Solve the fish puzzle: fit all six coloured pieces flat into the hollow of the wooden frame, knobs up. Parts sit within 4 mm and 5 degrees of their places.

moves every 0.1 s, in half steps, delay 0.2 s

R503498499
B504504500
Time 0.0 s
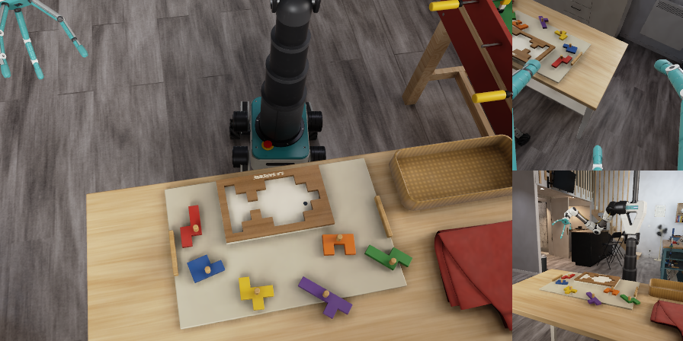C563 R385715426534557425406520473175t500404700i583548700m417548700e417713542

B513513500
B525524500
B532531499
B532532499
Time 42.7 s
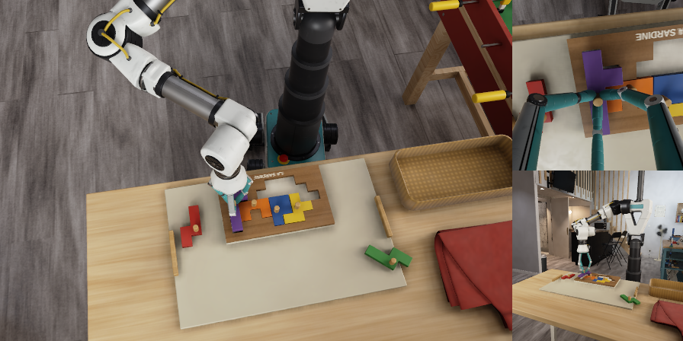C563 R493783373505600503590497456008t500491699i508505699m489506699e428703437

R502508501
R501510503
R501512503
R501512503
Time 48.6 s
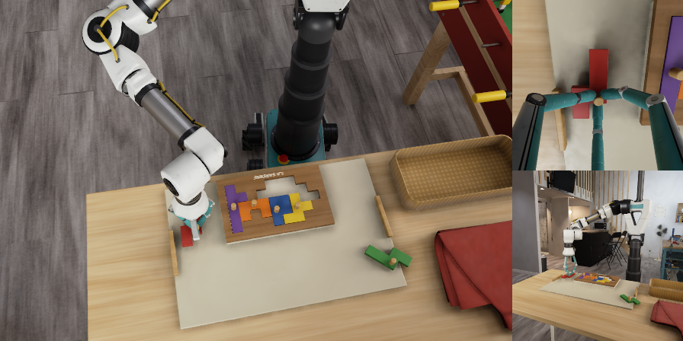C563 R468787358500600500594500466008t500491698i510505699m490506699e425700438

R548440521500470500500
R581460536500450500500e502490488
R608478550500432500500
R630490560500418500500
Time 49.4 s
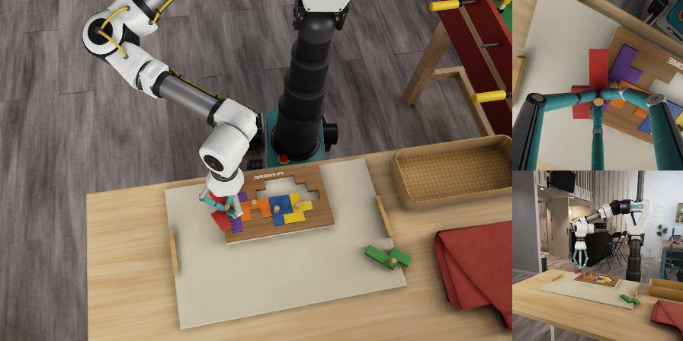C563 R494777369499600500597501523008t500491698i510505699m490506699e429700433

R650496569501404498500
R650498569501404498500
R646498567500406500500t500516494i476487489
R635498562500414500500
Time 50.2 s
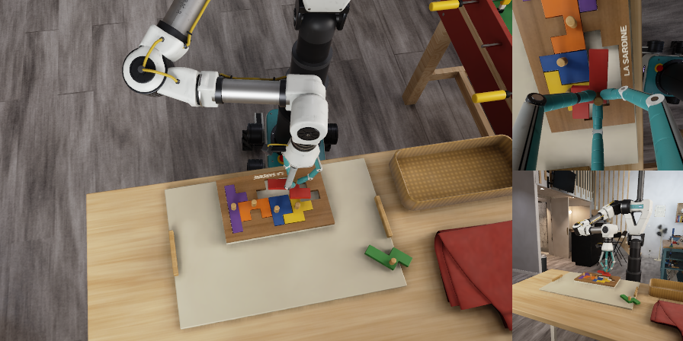C563 R536778387500600500539500592008t500491698i509506699m490506699e450708417

R512532508
R505522504m524487488
R503512503
hold
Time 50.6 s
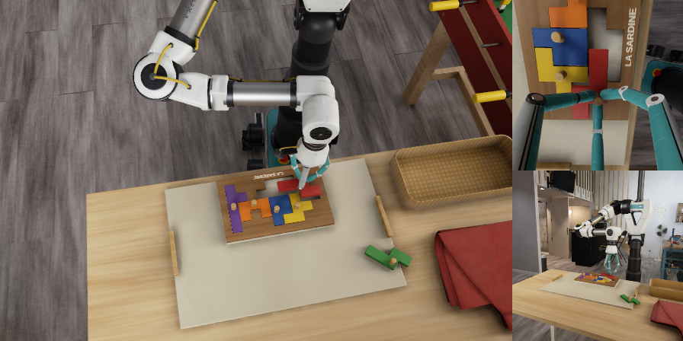C563 R539783389500600500532500595008t500491698i509506699m490506699e453710417

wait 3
R502498501
R501498498501502498500
R499500496
R498500493503502499500
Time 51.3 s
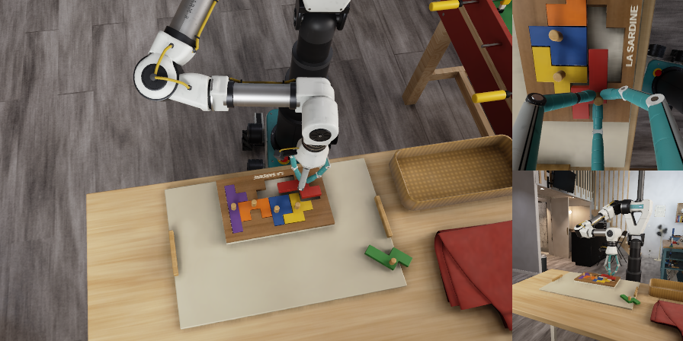C563 R540784389500600500532500595008t500491698i509506699m491506699e453711417

R499502496
R501504498
R502506501
R501508503
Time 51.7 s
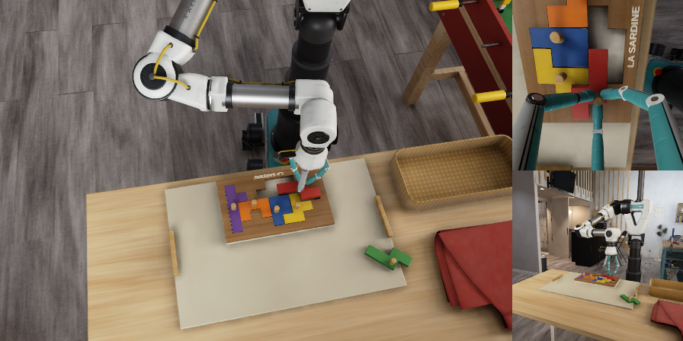C563 R539784388501600501533499595008t500491698i509506699m491506699e452710417

R502510501
R504512501
R502514501i475487488m525487488
R501514503
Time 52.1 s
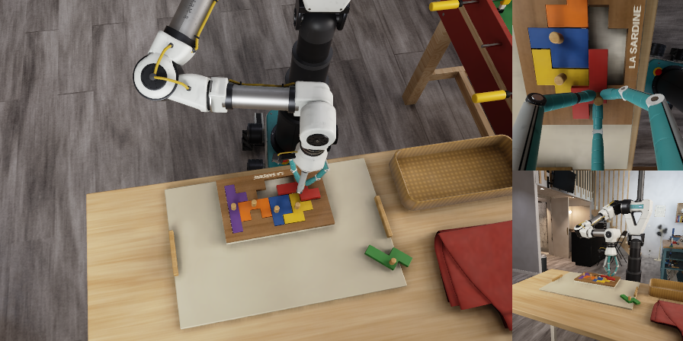C563 R539785388501600501533499595008t500491698i509506699m491506699e453711417

R501512503
R503508503
hold
hold
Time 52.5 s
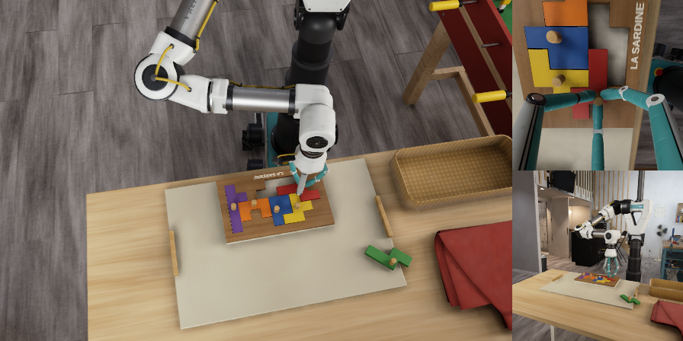C563 R539788388501600501533499595008t500491698i509506699m491506699e453712418

R502498501t500511497i483491493m517491493
R502496501t500503499i495497498m505497498
R502494501t500499500i501500500m499500500
R502490501t500499500i501501500m499501500
R501480503t500498500i501501500m499501500
R504470501t500498500i501501500m499501500
R516462491500504500500t500493500i505503500m495503500
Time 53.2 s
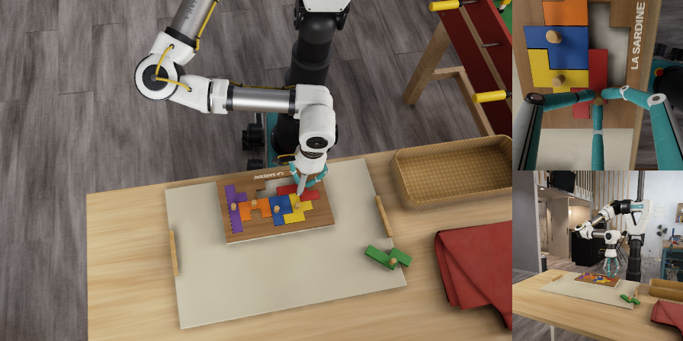C563 R539787388501600501533499595012t500489699i511507699m489507699e453712418

R533460473500512500500t500491500i507504500m493504500
R563468448498522499500t500492500
R590480423498532499500m496502500
R614490404496540499500
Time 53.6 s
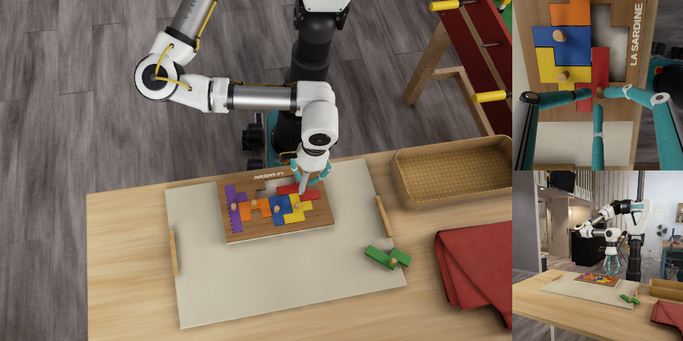C563 R542782386501600501535499594027t500480699i517510699m483510699e456710414

R628496392496544499500i501500500m499500500
R635496386496546499500
R636496382496548499500
R639496381494550498500
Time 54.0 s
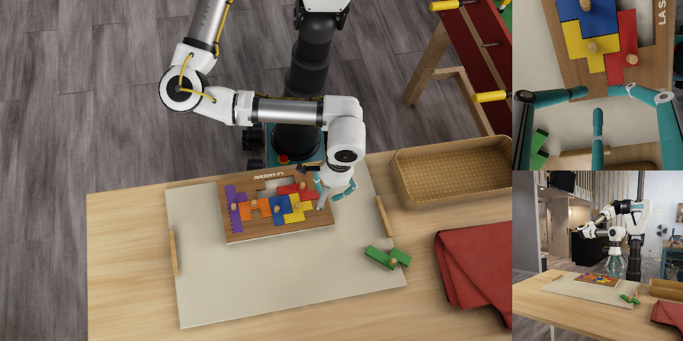C563 R558781371501600500554499584032t500478699i519511699m481512699e476711406

R637498380495550496500
R632504387495548496500
R623510394495544496500
R600512414494536498500
